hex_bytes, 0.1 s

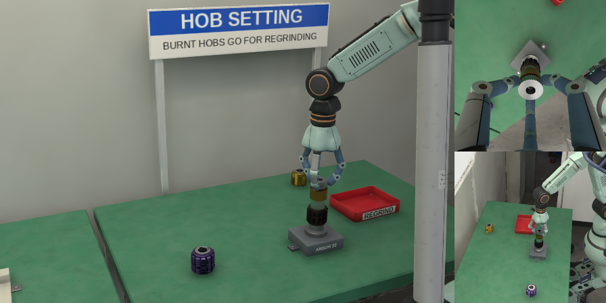R 229 520 1184, 0 100 0, 59 0 -81, 40, tips 0 -28 146, 25 14 147, -24 14 146. Camera 701, 0 35 94, 100 0 0

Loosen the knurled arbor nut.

7FC7FF8007FF7FEA99B23800800800800800800800800800
